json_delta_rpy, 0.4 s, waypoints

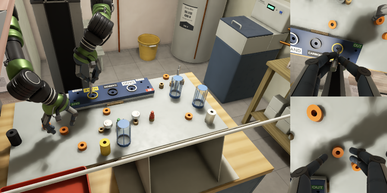R 598 -14 51, 0 0 -100, 21 -98 0, 53, tips 0 -36 145, 12 35 146, -12 35 146. L 442 111 141, 0 1 -100, 20 -98 -1, 0, tips 0 7 145, 12 -11 147, -12 -7 146. Base. Camera 1228 108 722, -72 23 -66, 27 96 5

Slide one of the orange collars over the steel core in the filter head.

{"right": {"position": {"x": -0.6, "y": 1.4, "z": -17.9}, "rotation": {"roll": 0.2, "pitch": -0.4, "yaw": -0.5}, "grip": 0.30, "thumb": {"thumb_x": 0.0, "thumb_y": 8.3, "thumb_z": 0.1}, "index": {"index_x": 0.0, "index_y": -8.0, "index_z": 0.1}, "middle": {"middle_x": 0.0, "middle_y": -8.0, "middle_z": 0.1}}, "left": {"position": {"x": -0.7, "y": -1.1, "z": -6.7}, "rotation": {"roll": 4.8, "pitch": -0.9, "yaw": -0.1}, "thumb": {"thumb_x": 0.0, "thumb_y": -2.4, "thumb_z": -0.9}, "index": {"index_x": 0.0, "index_y": 3.7, "index_z": -1.2}, "middle": {"middle_x": 0.0, "middle_y": 0.8, "middle_z": -0.6}}}
